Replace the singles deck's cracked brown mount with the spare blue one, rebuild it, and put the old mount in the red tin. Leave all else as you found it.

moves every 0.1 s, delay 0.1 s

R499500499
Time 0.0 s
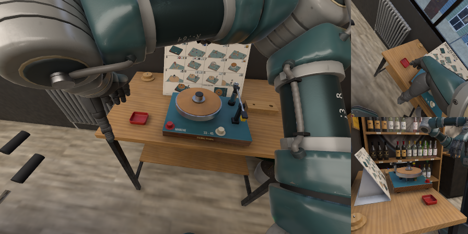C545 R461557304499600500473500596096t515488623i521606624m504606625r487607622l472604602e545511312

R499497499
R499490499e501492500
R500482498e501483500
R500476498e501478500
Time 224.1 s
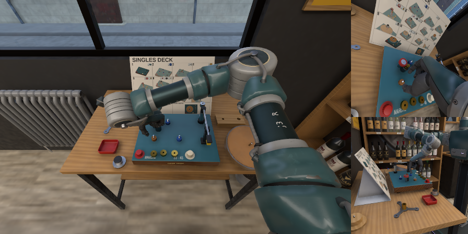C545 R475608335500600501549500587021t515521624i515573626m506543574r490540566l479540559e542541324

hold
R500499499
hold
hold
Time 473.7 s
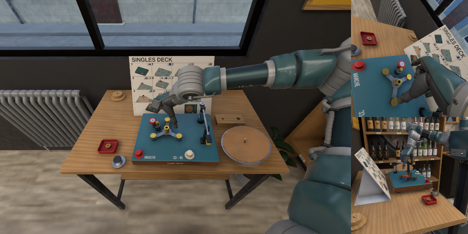C545 R488597344500600500434500575071t515489623i515605623m506543574r490540566l479539560e583529307

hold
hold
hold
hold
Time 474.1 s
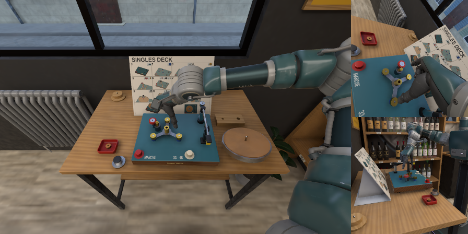C545 R488597344500600500434500575071t515489623i515605623m506543574r490540566l479539560e583529307

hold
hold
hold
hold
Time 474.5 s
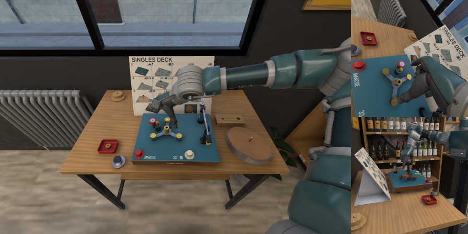C545 R488597344500600500434500575071t515489623i515605623m506543574r490540566l479539560e583529307

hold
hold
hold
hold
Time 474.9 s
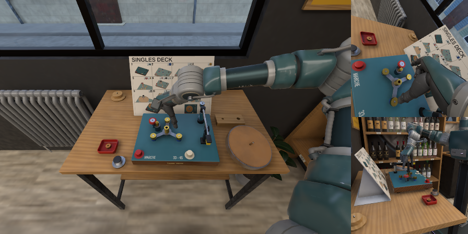C545 R488597344500600500434500575071t515489623i515605623m506543574r490540566l479539560e583529307

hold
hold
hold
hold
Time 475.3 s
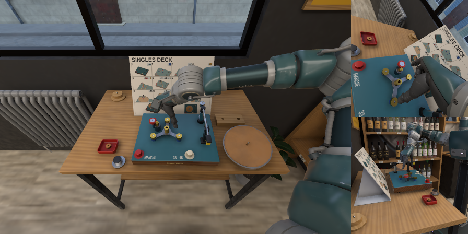C545 R488597344500600500434500575071t515489623i515605623m506543574r490540566l479539560e583529307

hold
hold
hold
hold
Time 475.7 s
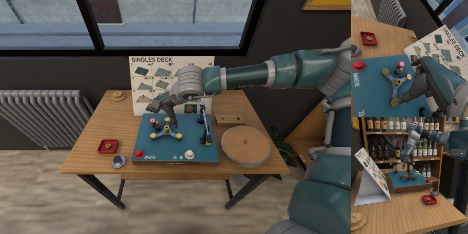C545 R488597344500600500434500575071t515489623i515605623m506543574r490540566l479539560e583529307

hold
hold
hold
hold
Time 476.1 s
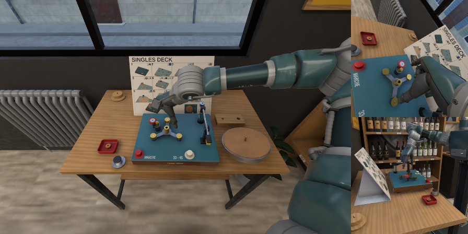C545 R488597344500600500434500575071t515489623i515605623m506543574r490540566l479539560e583529307

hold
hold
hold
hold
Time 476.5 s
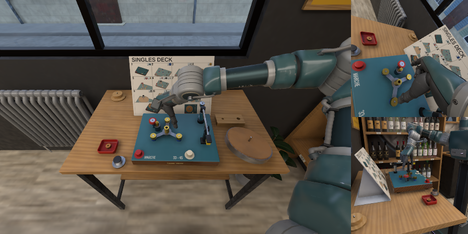C545 R488597344500600500434500575071t515489623i515605623m506543574r490540566l479539560e583529307

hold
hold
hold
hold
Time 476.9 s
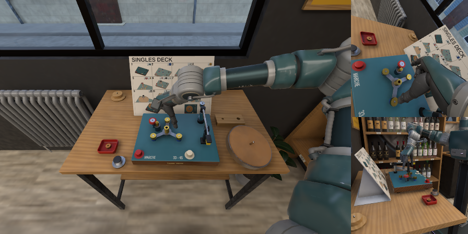C545 R488597344500600500434500575071t515489623i515605623m506543574r490540566l479539560e583529307

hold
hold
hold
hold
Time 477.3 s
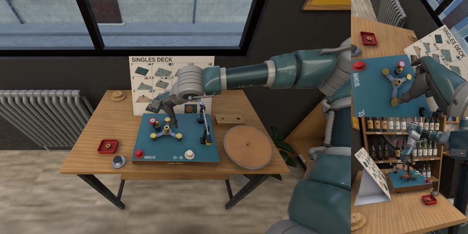C545 R488597344500600500434500575071t515489623i515605623m506543574r490540566l479539560e583529307

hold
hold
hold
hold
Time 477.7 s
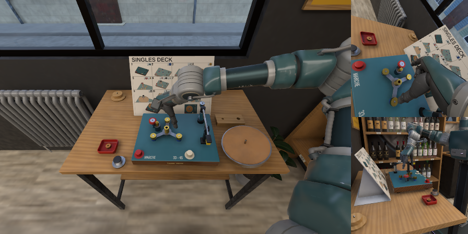C545 R488597344500600500434500575071t515489623i515605623m506543574r490540566l479539560e583529307

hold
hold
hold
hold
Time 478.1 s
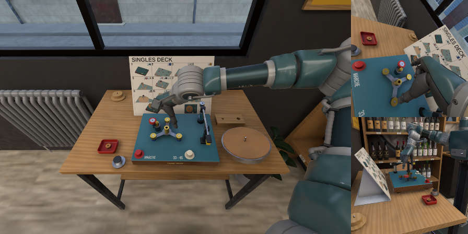C545 R488597344500600500434500575071t515489623i515605623m506543574r490540566l479539560e583529307

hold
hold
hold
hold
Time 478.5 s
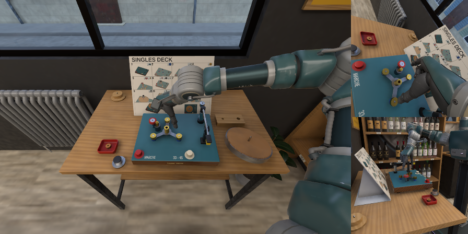C545 R488597344500600500434500575071t515489623i515605623m506543574r490540566l479539560e583529307

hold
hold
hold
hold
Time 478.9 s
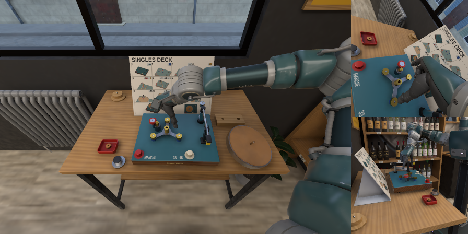C545 R488597344500600500434500575071t515489623i515605623m506543574r490540566l479539560e583529307

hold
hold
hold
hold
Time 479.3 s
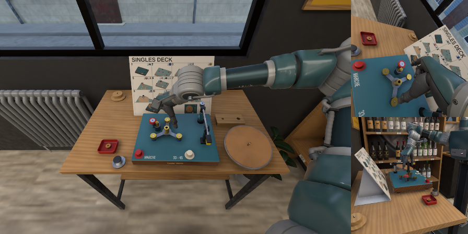C545 R488597344500600500434500575071t515489623i515605623m506543574r490540566l479539560e583529307

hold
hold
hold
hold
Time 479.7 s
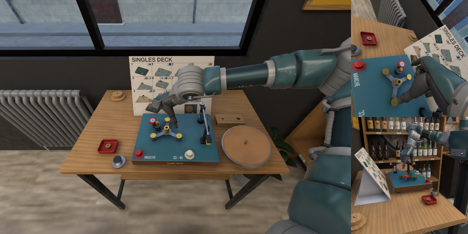C545 R488597344500600500434500575071t515489623i515605623m506543574r490540566l479539560e583529307

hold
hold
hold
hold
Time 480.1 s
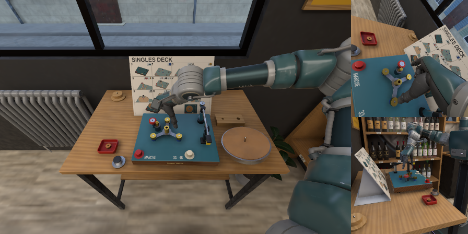C545 R488597344500600500434500575071t515489623i515605623m506543574r490540566l479539560e583529307

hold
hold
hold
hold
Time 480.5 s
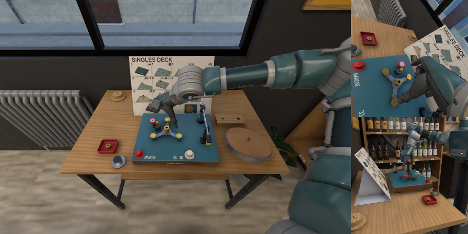C545 R488597344500600500434500575071t515489623i515605623m506543574r490540566l479539560e583529307

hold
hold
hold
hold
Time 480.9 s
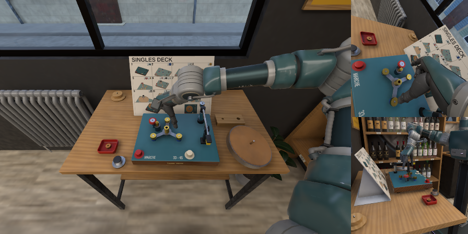C545 R488597344500600500434500575071t515489623i515605623m506543574r490540566l479539560e583529307

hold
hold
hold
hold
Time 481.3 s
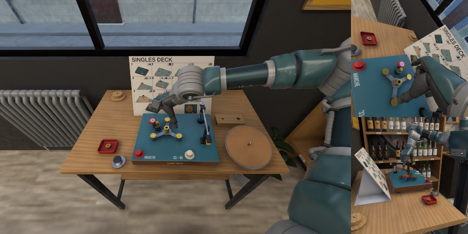C545 R488597344500600500434500575071t515489623i515605623m506543574r490540566l479539560e583529307

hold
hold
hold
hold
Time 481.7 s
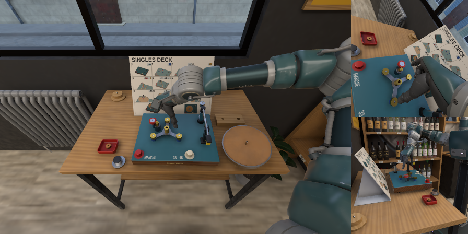C545 R488597344500600500434500575071t515489623i515605623m506543574r490540566l479539560e583529307

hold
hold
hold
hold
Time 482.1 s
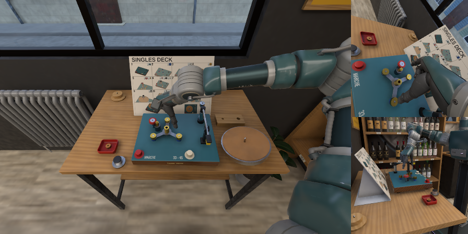C545 R488597344500600500434500575071t515489623i515605623m506543574r490540566l479539560e583529307

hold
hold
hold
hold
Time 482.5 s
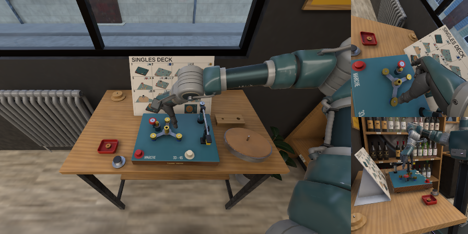C545 R488597344500600500434500575071t515489623i515605623m506543574r490540566l479539560e583529307

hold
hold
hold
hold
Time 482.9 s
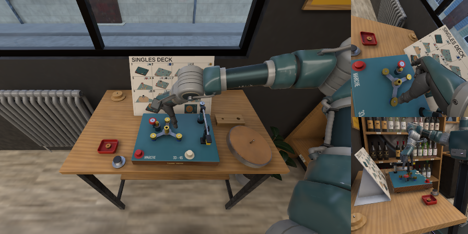C545 R488597344500600500434500575071t515489623i515605623m506543574r490540566l479539560e583529307

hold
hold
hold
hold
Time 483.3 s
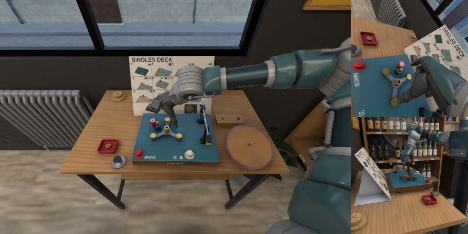C545 R488597344500600500434500575071t515489623i515605623m506543574r490540566l479539560e583529307

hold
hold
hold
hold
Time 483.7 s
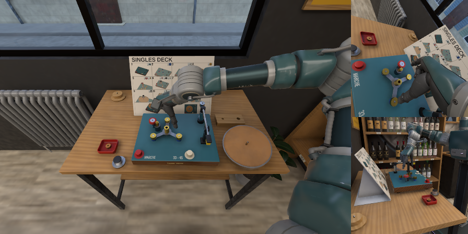C545 R488597344500600500434500575071t515489623i515605623m506543574r490540566l479539560e583529307

R501499498t500502501i500498501
R512498497499502500500t500511501i500487502
R526497495498505500500t501515501i500482498
R539495494497508501500t501513498i500486496
